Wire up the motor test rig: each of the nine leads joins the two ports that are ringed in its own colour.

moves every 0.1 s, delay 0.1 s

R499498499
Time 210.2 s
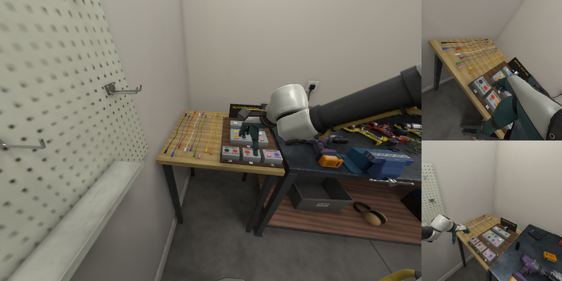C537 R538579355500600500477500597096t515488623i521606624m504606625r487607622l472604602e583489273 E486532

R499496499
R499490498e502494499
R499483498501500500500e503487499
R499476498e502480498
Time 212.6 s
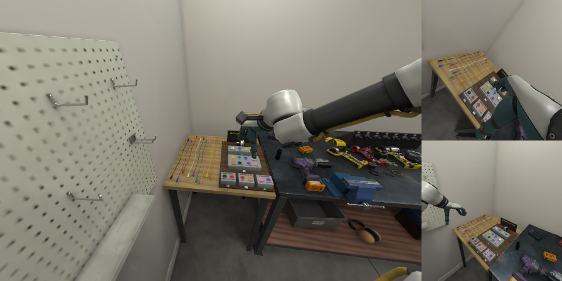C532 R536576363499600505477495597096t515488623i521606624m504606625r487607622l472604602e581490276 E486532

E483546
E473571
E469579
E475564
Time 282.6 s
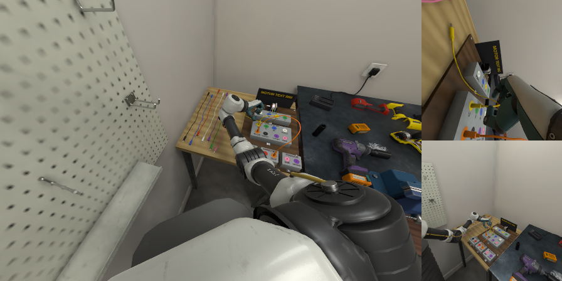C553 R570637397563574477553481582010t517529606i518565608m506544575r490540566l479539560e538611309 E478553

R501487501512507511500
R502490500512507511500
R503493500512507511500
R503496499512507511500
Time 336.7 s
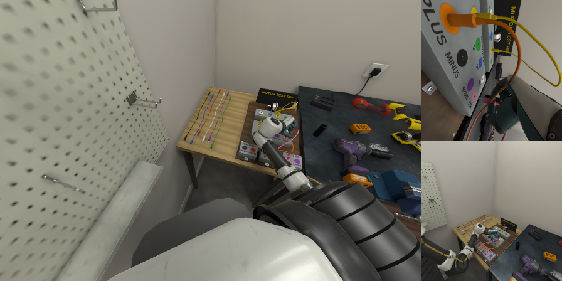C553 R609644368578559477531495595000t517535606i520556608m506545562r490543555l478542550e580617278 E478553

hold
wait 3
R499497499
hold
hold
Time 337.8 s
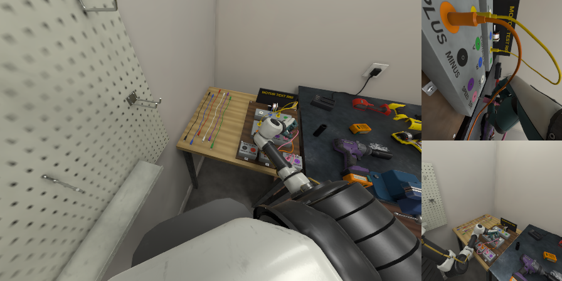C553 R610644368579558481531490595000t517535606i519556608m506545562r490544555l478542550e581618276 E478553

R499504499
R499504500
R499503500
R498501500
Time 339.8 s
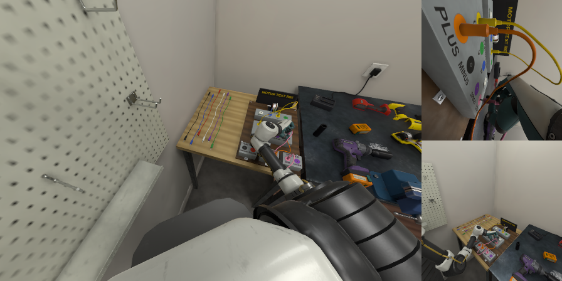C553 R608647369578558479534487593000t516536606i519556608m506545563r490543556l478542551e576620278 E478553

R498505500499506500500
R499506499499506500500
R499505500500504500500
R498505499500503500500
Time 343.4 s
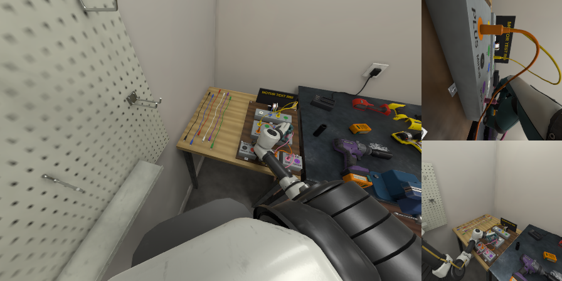C553 R606648369581558494518485597010t518529607i518565608m506544574r490540569l478539559e581619270 E478553

R480462501498497502500r500500499
R476456500497495504500r501500498
R472454498496492506500
R468457496494490508500r500500498
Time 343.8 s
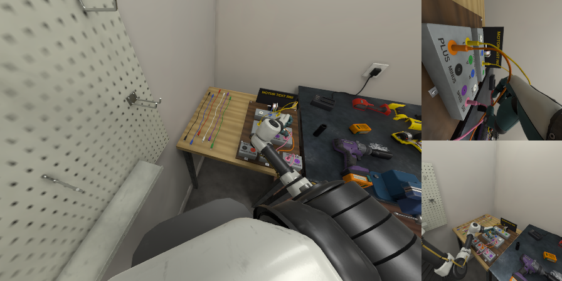C553 R598634369579561497513488598010t517529606i518565608m506544574r490540568l478539559e583617272 E478553

R465466495493489509500
R463474493493488510500
R461483492493486510500
R462490491492486510500
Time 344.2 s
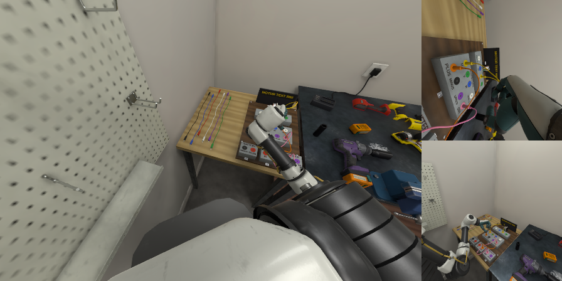C553 R583621367570571504496498600010t517529606i518565608m506544574r490540567l478539559e585615276 E478553

R462496491492486511500
R463499491492486511500
R463503491492486511500
R464505491492487511500
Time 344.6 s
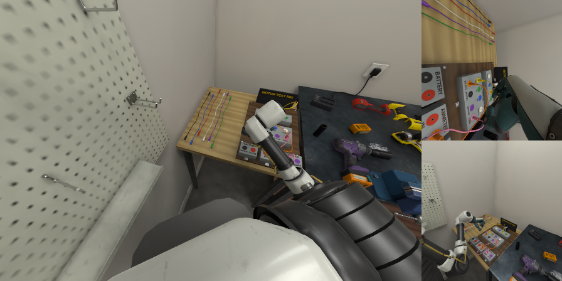C553 R566621363555583509472508596010t517529606i518565608m506544574r490540566l478539559e581617278 E478553

R466506491492487510500
R469506491493488509500
R480504495496493506500
hold
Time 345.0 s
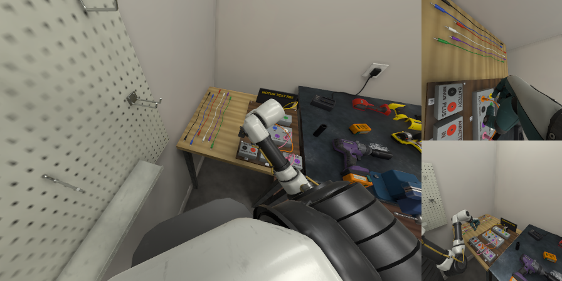C553 R554624360544589508457513589010t517529606i518565608m506544574r490540566l478539559e578619278 E478553

R498499500
hold
hold
B507498500
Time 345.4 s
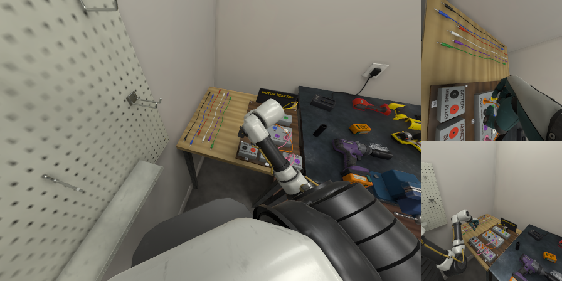C553 R553624360543590508456513589010t517529606i518565608m506544574r490540566l478539559e578619278 E478553

B518494500
B529490500
B537488500
B540488500
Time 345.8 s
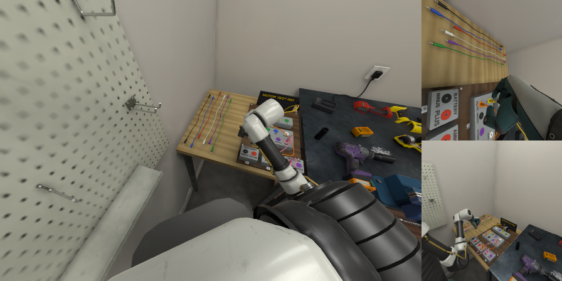C553 R553624361543590509456512589010t517529606i518565608m506544574r490540566l478539559e578619278 E478553

B538488500
B529491500
B518494500
hold
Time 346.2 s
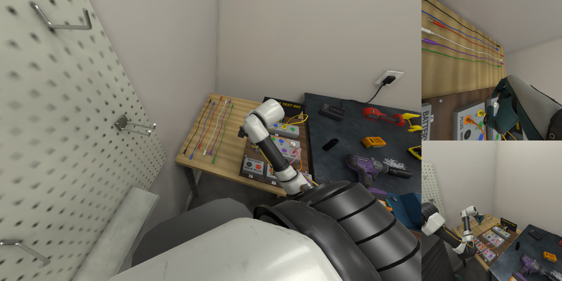C553 R553625359543590508456513589010t517529606i518565608m506544574r490540566l478539559e578619275 E478553

hold
hold
hold
hold
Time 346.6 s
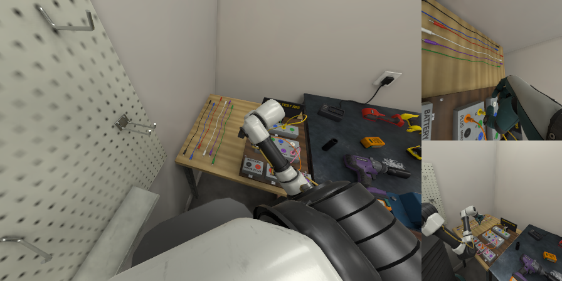C553 R553624360543590509456512589010t517529606i518565608m506544574r490540566l478539559e578619279 E478553

hold
hold
hold
hold
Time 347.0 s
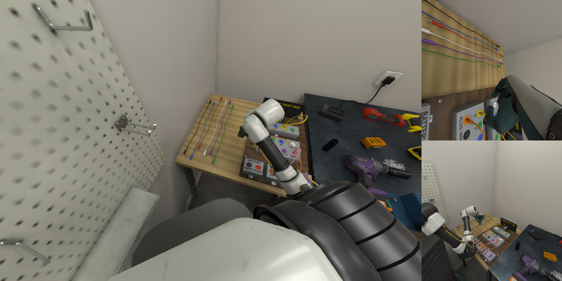C553 R553624360543590508456513589010t517529606i518565608m506544574r490540566l478539559e578619277 E478553

hold
R486505495497495504500
R473512492493490508500
R466516490491487510500
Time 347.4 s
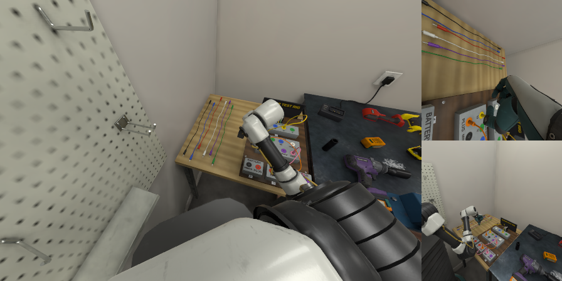C553 R548627358537593507449514585010t517529606i518565608m506544574r490540566l478539559e576620277 E478553

R465517489491486510500
R465520488491486510500
R466522488490486511500
R467522488490486511500
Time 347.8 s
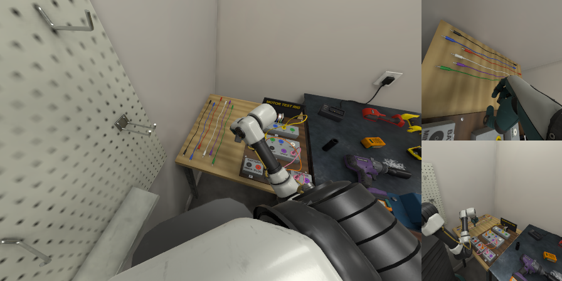C553 R535635354524597501434516573010t517529606i518565608m506544574r490540566l478539559e571623276 E478553

R469522488491486511500
R469524487491487511500
R469525486491487511500
R469524486491486511500
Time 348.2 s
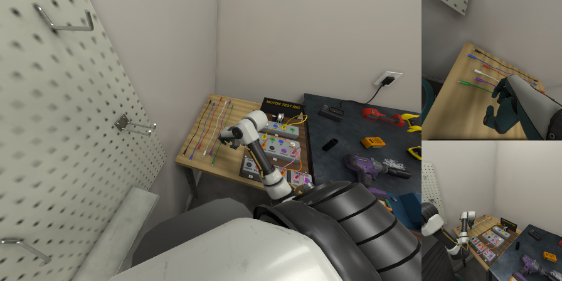C553 R520646348508599489417512554010t517529606i518565608m506544574r490540566l478539559e564626274 E478553

R471523487491487512500
R473523487491488511500
R475523487493489510500
R481521490495492508500
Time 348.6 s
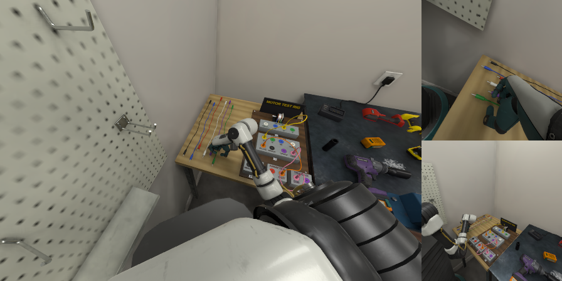C553 R508657342495597477407504536010t517529606i518565608m506544574r490540566l478539559e558628273 E478553

R488517494497495505500
R494510497498497503500
R497504498
hold
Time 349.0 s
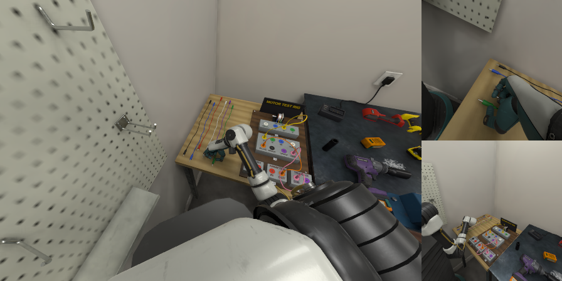C553 R505662340491596474405500531010t517529606i518565608m506544574r490540566l478539559e556628273 E478553

hold
hold
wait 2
R499504500
R499509500
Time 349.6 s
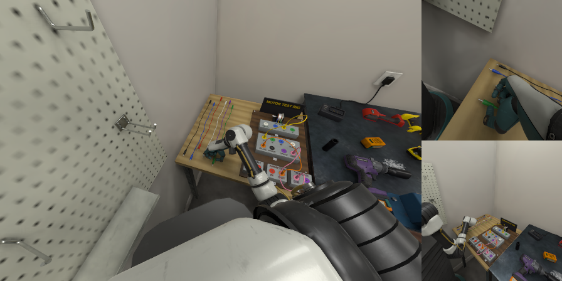C553 R505663340491596474405500531010t517529606i518565608m506544574r490540566l478539559e555628273 E478553

R499509500
R499506500
R499502500
hold
